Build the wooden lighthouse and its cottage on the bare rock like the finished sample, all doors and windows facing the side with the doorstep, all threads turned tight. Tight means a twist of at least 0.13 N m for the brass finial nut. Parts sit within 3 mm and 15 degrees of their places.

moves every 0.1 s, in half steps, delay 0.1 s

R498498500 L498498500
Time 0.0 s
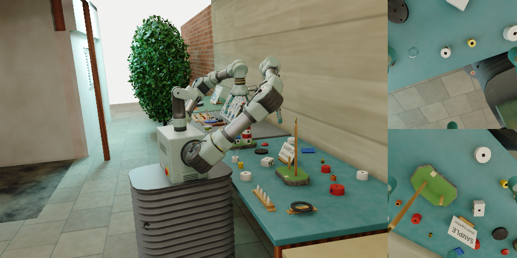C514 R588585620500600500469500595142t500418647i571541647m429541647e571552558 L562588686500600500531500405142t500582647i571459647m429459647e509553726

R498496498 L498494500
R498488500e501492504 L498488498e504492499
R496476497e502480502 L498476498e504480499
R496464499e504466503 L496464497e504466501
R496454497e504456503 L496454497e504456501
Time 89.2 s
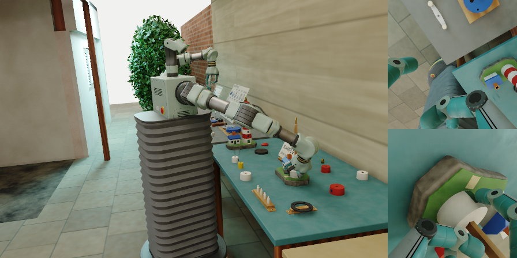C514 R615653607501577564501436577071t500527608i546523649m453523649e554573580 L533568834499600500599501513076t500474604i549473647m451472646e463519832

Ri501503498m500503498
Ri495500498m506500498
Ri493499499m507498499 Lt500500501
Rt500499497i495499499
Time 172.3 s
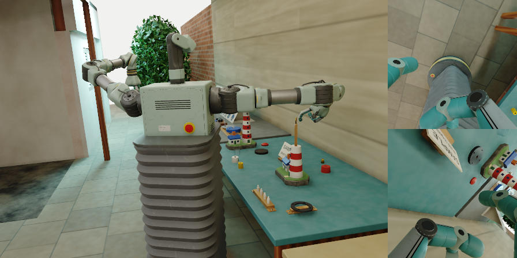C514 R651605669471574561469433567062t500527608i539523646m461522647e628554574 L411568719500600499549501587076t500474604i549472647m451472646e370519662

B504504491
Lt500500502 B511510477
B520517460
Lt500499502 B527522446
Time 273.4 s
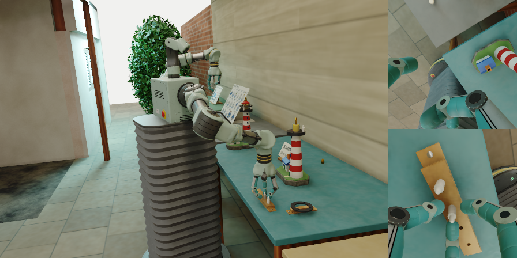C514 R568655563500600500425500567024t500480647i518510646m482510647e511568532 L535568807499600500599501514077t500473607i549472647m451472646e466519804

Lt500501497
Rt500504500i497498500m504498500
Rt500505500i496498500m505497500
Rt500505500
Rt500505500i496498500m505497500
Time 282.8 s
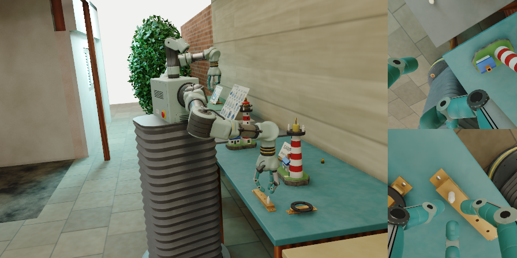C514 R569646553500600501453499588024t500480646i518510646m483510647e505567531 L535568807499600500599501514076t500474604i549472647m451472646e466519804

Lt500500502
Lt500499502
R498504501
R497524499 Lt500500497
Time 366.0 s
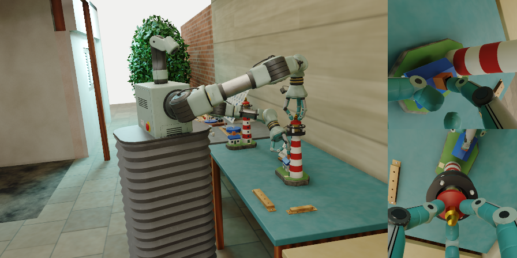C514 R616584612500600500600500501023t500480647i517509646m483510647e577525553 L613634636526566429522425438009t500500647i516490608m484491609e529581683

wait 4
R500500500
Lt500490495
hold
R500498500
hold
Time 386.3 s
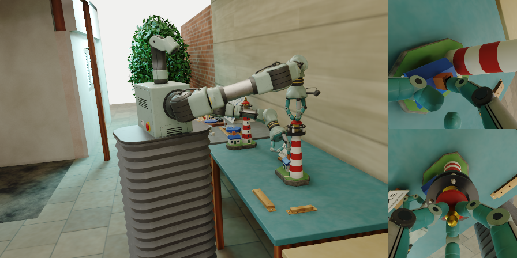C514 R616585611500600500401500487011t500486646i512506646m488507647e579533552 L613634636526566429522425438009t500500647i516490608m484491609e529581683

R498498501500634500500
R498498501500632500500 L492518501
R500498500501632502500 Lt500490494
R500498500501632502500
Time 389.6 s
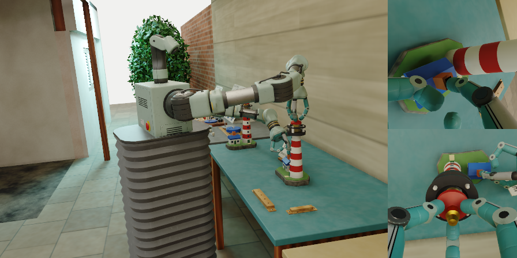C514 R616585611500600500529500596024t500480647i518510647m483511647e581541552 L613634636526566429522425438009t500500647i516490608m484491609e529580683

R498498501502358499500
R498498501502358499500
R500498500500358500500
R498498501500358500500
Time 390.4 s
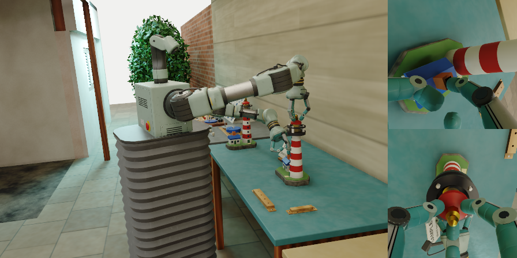C514 R616585611500600500400500504024t500480647i518510647m483511647e579533551 L613634636526566429522425438009t500500647i516490608m484491609e529580683

R498498501499358498500
R498498501499358498500
R498498501500358500500e497492510
R500498500500358500500
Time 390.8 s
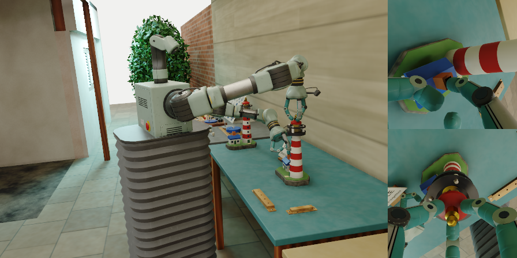C514 R616585611500600500424500435024t500480647i518510647m483511647e578530552 L613634636526566429522425438009t500500647i516490608m484491609e529581683

R500498500500358500500
R498498501500356500500
R498498501502356499500
R498498501502356499500
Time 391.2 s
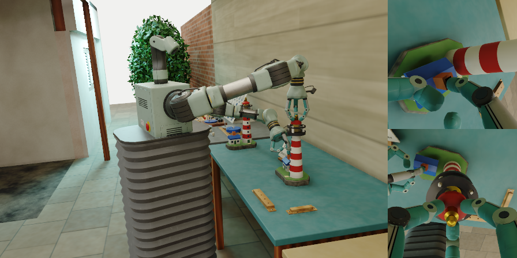C514 R616585611500600500501500400024t500480647i518510647m483511647e578528552 L613634636526566429522425438009t500500647i516490608m484491609e529581683

R498500501500358500500
R498498501500358500500
R499498503500358500500
R499498503502358499500
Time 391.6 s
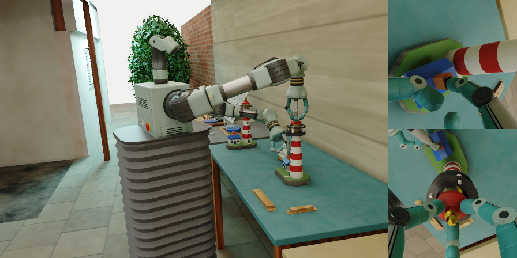C514 R616585611500600500576500435024t500480647i518510647m483511647e577526552 L613634636526566429522425438009t500500647i516490608m484491609e529581683

R498500501502358499500
R498498501500388500500
R499498498500434500500
hold
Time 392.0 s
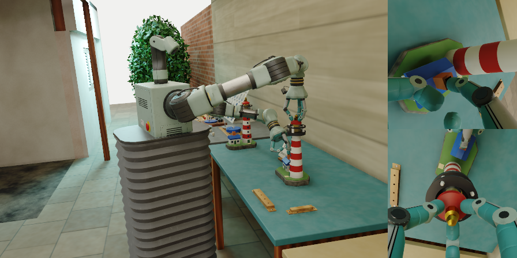C514 R616585611500600500600500501024t500480647i518510647m483511647e577525553 L613634636526566429522425438009t500500647i516490608m484491609e529581683

hold
R498498501
Rt500502500i498499500m501499500
Rt500506500i495497500m505497500
R497496503i495497500
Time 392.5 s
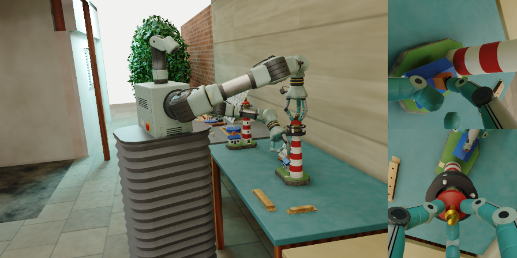C514 R616585611500600500600500501021t500482647i516509647m484510647e577525553 L613634636526566429522425438009t500500647i516490608m484491609e529581683

Rt500506500i494497500m505496500
Rt500501499i494497499m505496499
R498498501500524500500t500502499i498499499m502498499
R498498501500560500500t500508496i492495495m509495495
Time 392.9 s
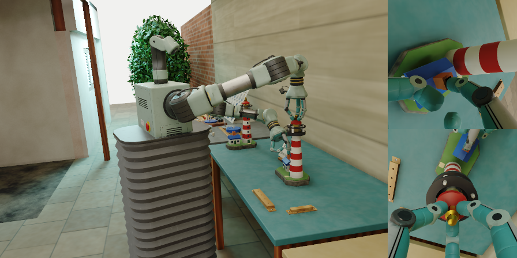C514 R616584612500600500600500494014t500484647i513507648m487508648e577525553 L613634636526566429522425438009t500500647i516490608m484491609e529581683

R498498501500594500500t500514494i486492491m515491491
R498498501500610500500t500516492i481490488m519488487
R498498501500616500500t500510495i486495492m513490491
R498498501500616500500m512489492e506516504
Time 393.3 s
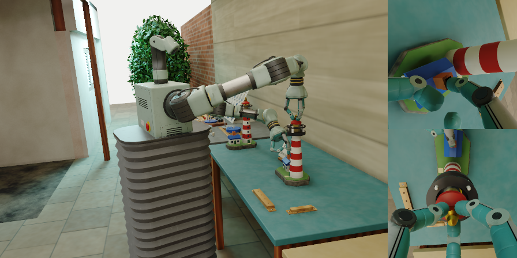C514 R616585612500600500576500435011t500487647i513505647m489509647e577526552 L613634636526566429522425438009t500500647i516490608m484491609e529581683

R498498501500616500500
R498498501500616500500
R498498501500616500500i485496492
R498498501500616500500
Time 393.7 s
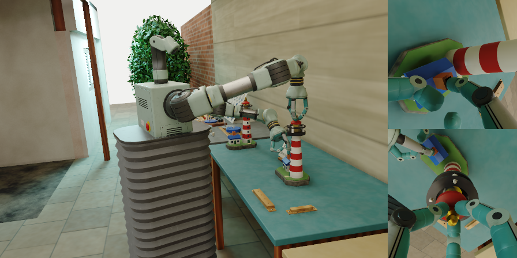C514 R616585612500600500525500403011t500486647i513505646m489509647e578528552 L613634636526566429522425438009t500500647i516490608m484491609e529581683

R498498501500616500500
R498498501501616502500i485497493m511488492
R498498501501616502500 Lt500491494
R498498501500616500500
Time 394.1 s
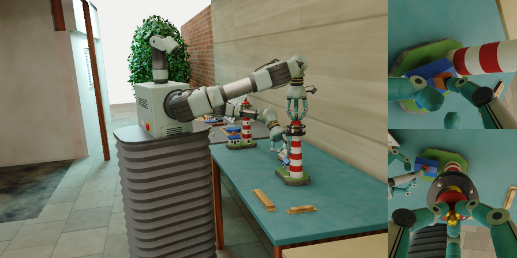C514 R616585611500600501449500414011t500486647i513505647m489509647e578530552 L613634636526566429522425438009t500500647i516490608m484491609e529581683

R496498501498616501500i484498492m511487492
R497498503498616501500
R497498503500616500500 Lt500490495
R499498503500616500500e507522506
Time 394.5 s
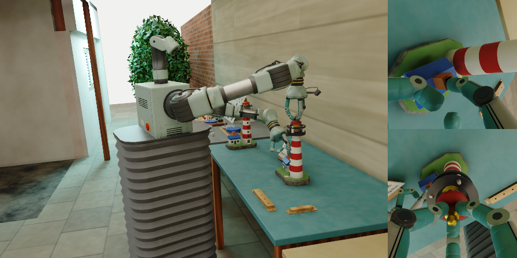C514 R616585611500600500406500467012t500486647i513506647m489508647e579531552 L613634635526566429522425438009t500500646i516490608m484491609e529581683

R499498503500616500500t500511494i482497491m512486491
R499498503498616501500t500513494i480496490m514485490
R499498503498616501500t500514493i478495488m515484488
R499498503500616500500
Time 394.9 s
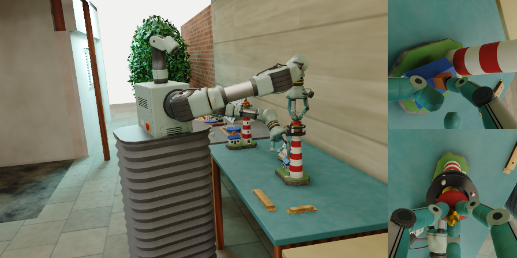C514 R616585611500600500407500536011t500487646i513506647m489509647e579534552 L613634636526566429522425438009t500500647i516490608m484491609e529581683

R499498503500600500500
R499498503500574500500i478496489m515483489
R499498503500554500500
R498498501500542500500m513482489
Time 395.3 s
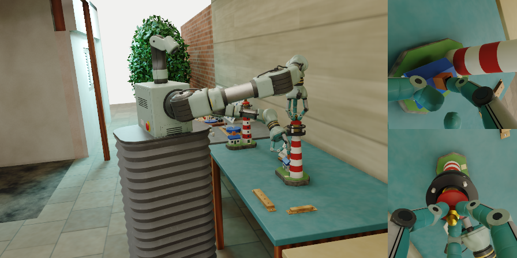C514 R616585612500600500431500573011t500486647i511507646m491509646e580536552 L613634636526566429522425438009t500500647i516490608m484491609e529581683

R498498501500494500500
Ri480494489m512481489
hold
hold
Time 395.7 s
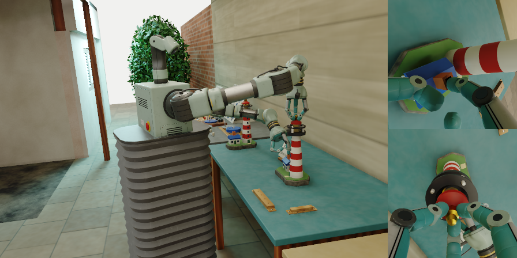C514 R616585612500600500427500568011t500486647i510508646m490508647e580536552 L613634636526566429522425438009t500500647i516490608m484491609e529581683

Ri482492489
Rt500511494i486494492m512490492
Rt500504499i495498498m503495498
Rt500499500i501500500m499500500
Rt500498500i502501500m498501500
Rt500497500i502502500m497501500
Rt500496500i503502500m496501500
Ri504502500m495501500
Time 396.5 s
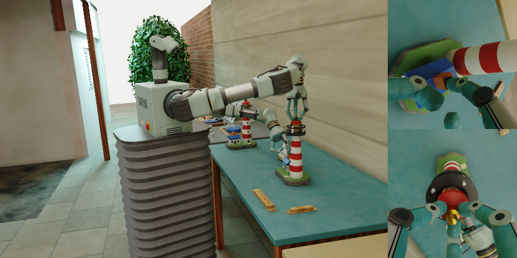C514 R616585612500600500427500568018t500482647i513510647m487510647e580536552 L613634636526566429522425438009t500500647i516490608m484491609e529581683

Ri504501500 Lt500489494
Ri503500500m498500500
hold
hold
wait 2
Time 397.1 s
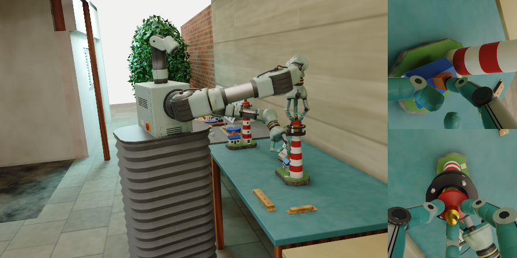C514 R616585612500600500427500569024t500480647i517511647m483510647e580536552 L613634635526566429522425438009t500500647i516490608m484491609e529581683

hold
R499498498
Lt500490495
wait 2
Rt500506500i496497500m504497500
Ri495497500m505496500
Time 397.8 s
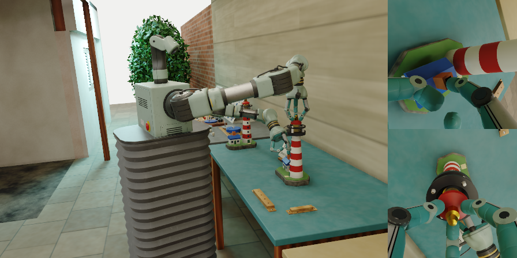C514 R616585611500600500427500569020t500483647i516509647m485509647e580536552 L613634636526566429522425438009t500500647i516490608m484491609e529581683

Rt500507500i495497500
Rt500507499i495497499
Rt500503499i498499499m503498499
Rt500510494i488493493m513492492 Lt500491494
Rt500517490i479488486m523487485
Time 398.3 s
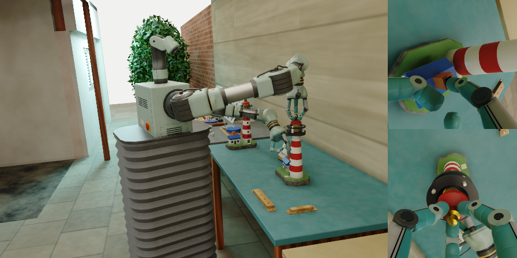C514 R616585611500600500427500569012t500487647i512508647m487508647e580536552 L613634636526566429522425438009t500500647i516490608m484491609e529581683

hold
R498498501499502498500i481488487
R497498499499518498500i481488488m520487487
R497498499500534500500
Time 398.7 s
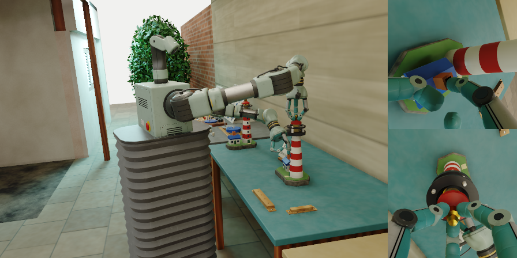C514 R616585611500600500429500570011t500487647i512508646m488508647e580536551 L613634636526566429522425438009t500500647i516490608m484491609e529581683

R497498499500548500500
R498498501500552500500t500517491i479488487m521486486
R498498501500554500500t500519489i476488484m523485483
R496498501500554500500t500521487i473487481m525484481
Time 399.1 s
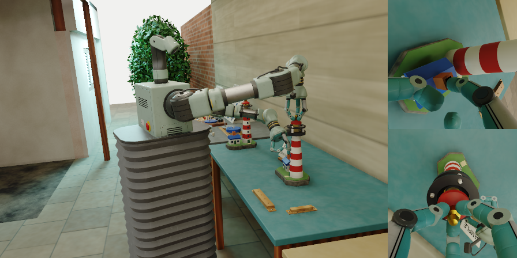C514 R616585611500600500452500588011t500487647i514505646m489508646e580537551 L613634636525566429522425438009t500500647i516490608m484491609e529581683

R496498500500554500500t500522486i470488479m525483480
R496498501500552500500i470489480m524482480 Lt500490495
R498498501500542500500t500522487m524480480
R501498502500530500500t500516491i477495487m518482486
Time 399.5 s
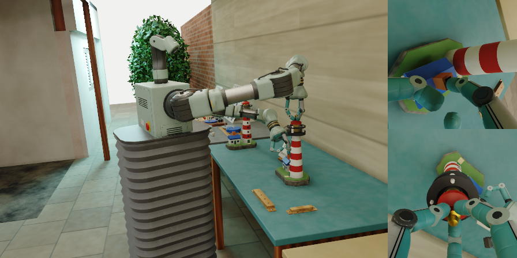C514 R616585611500600500483500599010t500488646i513503646m490511646e580538551 L613634636526566429522425438009t500500647i516490608m484491609e529581683

R501498502500520500500t500515492i478498488m516481487
R501498502500518500500t500516491i476498487m517480485
R499498503500518500500t500518490i473497485m519478483
R499498503500518500500t500520488i470496482m521476480
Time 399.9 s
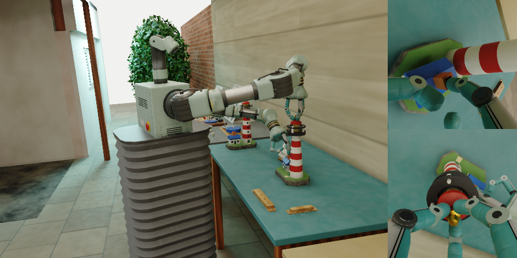C514 R616585611500600500493500600010t500488646i513502646m491511646e580539552 L613634636526566429522425438009t500500647i516490608m484491609e529581683

Rt501521487i469496481m522475479
Ri469497481m521474479
Rt501521487i468498481
hold
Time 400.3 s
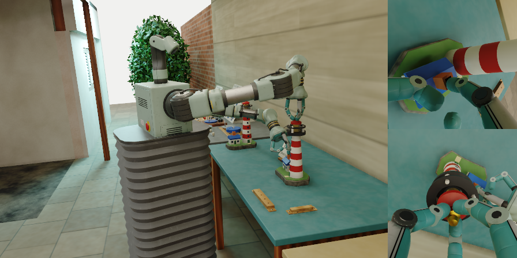C514 R616585611500600500498500600010t500488646i513502645m491511646e580539552 L613634636526566429522425438009t500500647i516490608m484491609e529581683

Rt501521487i468499481m520473479
hold
Rt501521487i468500481m520472479
hold
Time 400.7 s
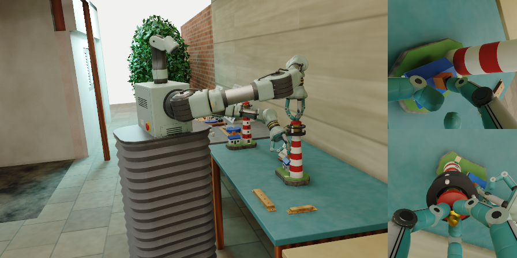C514 R616585611500600500498500600010t500488646i513502645m490510646e580539552 L613634636526566429522425438009t500500647i516490608m484491609e529581683

Rt501518490i472496483m521477481
Rt500508496i489498495m508489494
Rt500499500i501500500m500501500
R498498501t500498500i501501500m498501500
Rt500497500i502502500m497501500
Rt500497500i502503500m496501500
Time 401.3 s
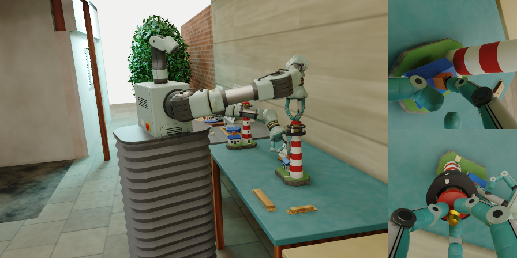C514 R616585611500600500498500600015t500485647i516503646m489512647e580539552 L613634636526566429522425438009t500500647i516490608m484491609e529581683

Rt500495500i503505500m495500500
Ri502505500m496499500
Ri500504501m497499500
Ri500503501m498499500
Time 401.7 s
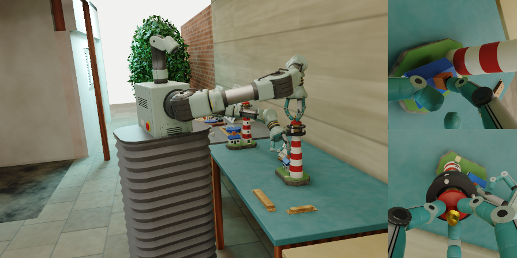C514 R616585611500600500498500600022t500481647i518507646m484511647e580539552 L613634636526566429522425438009t500500647i516490608m484491609e529581683

Rm499499500
Rm499499500
Ri500501500 Lt500491494
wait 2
Rt500505500i495498500m504498500
hold
Rt500505500i495497500m504497500
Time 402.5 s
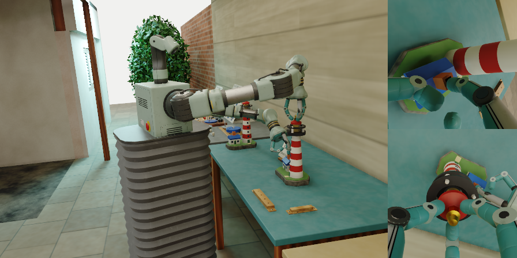C514 R616585611500600500498500600020t500482647i516509647m484509647e580539552 L613634635526566429522425438009t500500646i516490608m484491609e529581683

Rt500505500i495497500m504497500
Rt500505500i499499499m501500500
Rt500502499i495497498m504498498
Rt500510494i485491491m515492491 Lt500490495
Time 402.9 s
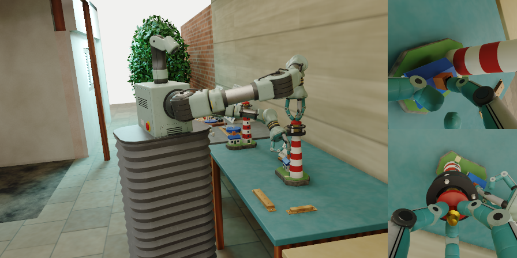C514 R616585611500600500498500600014t500487647i513508647m486508647e580539552 L613634635526566429522425438009t500500646i516490608m484491609e529581683

Rt500518489i475485483m524486483
R499498503500506500500t500521487i472483479m528484480
R500498500500522500500i472484479m527484480
R500498500500538500500m526484481
R498498501500550500500
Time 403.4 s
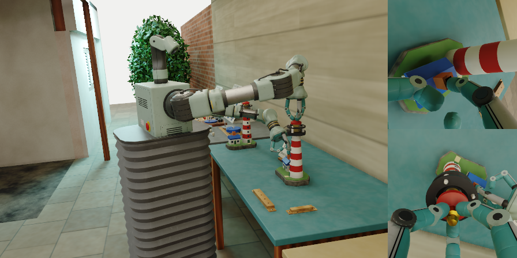C514 R616585611500600500509500600011t500487646i512506647m489509646e580540552 L613634636526566429522425438009t500500647i516490608m484491609e529581683

R498498501500552500500m524482481 Lt499489494
R498498501500554500500
R498498501498552501500i470488479
R496498501498554501500m522482482
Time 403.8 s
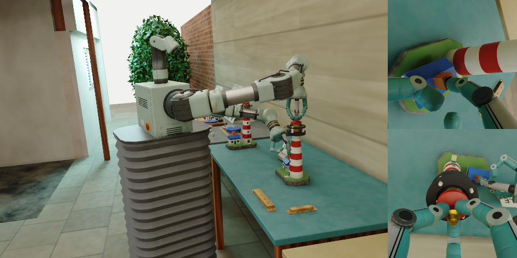C514 R616585611499600501540500592011t500487646i515504647m490508646e581541552 L613634635526566429522425438009t500500647i516490608m484491609e529581683

R496500501498552501500
R499500503500554500500i468491479
R501498502500546500500
R502498499500530500500i469494481m521479482
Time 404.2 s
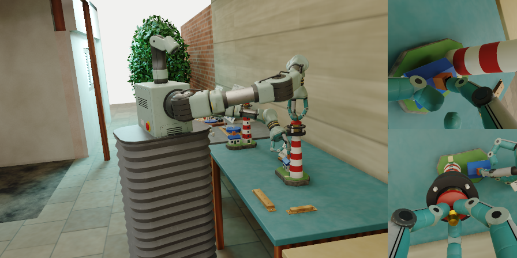C514 R616585611499600501563500577010t500488646i513501646m490510646e581542552 L613634636526566429522425438009t500500647i516490608m484491609e529581683

Ri469496481m520477481
hold
Ri468498481m519476482 Lt499490494
hold
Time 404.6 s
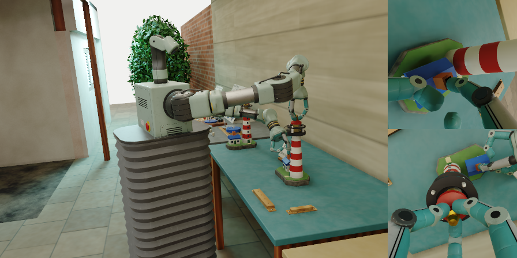C514 R616585611499600501570500571012t500487646i515501646m491511646e581543552 L613634636526566429522425438009t500500647i516490608m484491609e529581683

Rt500513493i480496489m514487490
Rt500502499i496500499m502497499
Rt500499500i501501500m499500500
Rt500498500i502502500m497501500
Rt500497500i502502500m496501500
Rt500497500i502502500m496502500
Rt500497499i501502499m498501500
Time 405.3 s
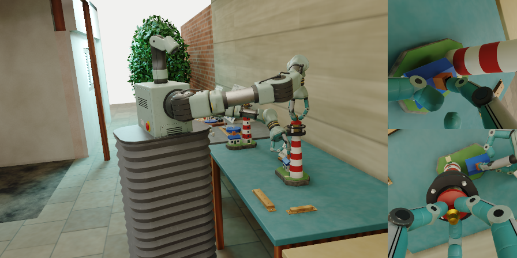C514 R616585611499600501570500571018t500484646i518502646m487512646e581543552 L613634635526566429522425438009t500500647i516490608m484491609e529581683

Ri501502499
Rt500499500
Lt499491495
R498498501500484500500i500503501m498499501
R498498501500442500500t500499501i499504501m497498501
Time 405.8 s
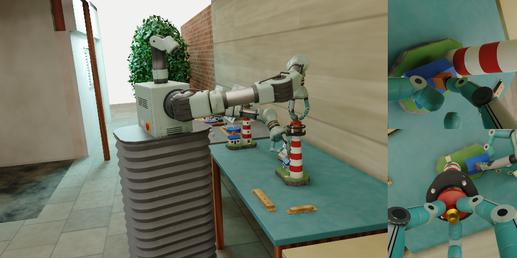C514 R616585611499600501569500573021t500482646i518505646m486512646e581542552 L613634635526566429522425438009t500500647i516490608m484491609e529581683

R498498501499400498500i499504501
R498498501499374498500t500499500i499503500
R498498501499368498500i500502500m499499500
R498500501500366500500
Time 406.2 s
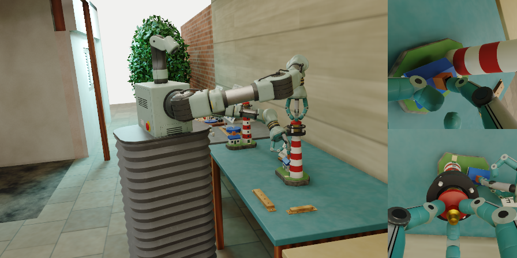C514 R616585611499600499500501600023t500481646i517509646m484510647e580539552 L613634636526566429522425438009t500500647i516490608m484491609e529581683

R499498503500366500500
R499498503500366500500i500501500m499500500
R499498503499366498500
R498498501499364498500
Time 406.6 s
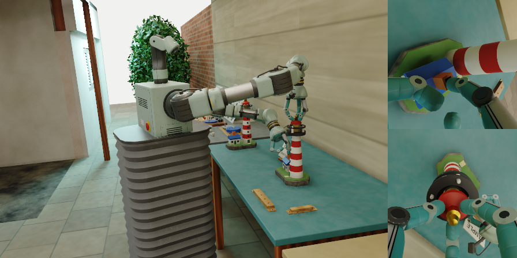C514 R616585611500600499427501568023t500481646i517510646m483510647e580535552 L613634636526566429522425438009t500500647i516490608m484491609e529581683

R498498501499364498500
R498498501500366500500
R498498501500366500500
R498498501500366500500
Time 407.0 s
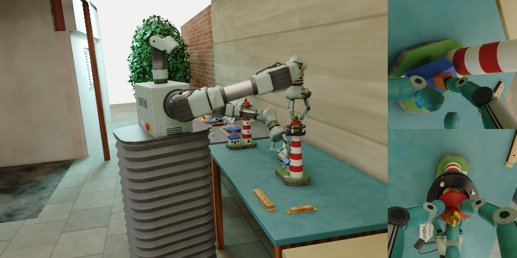C514 R616585611501600499400501494023t500481646i517510646m483510647e579532552 L613634636526566429522425438009t500500647i516490608m484491609e529581683

R498498501500364500500
R498498501500366500500
R498498501500366500500
R498498501500366500500
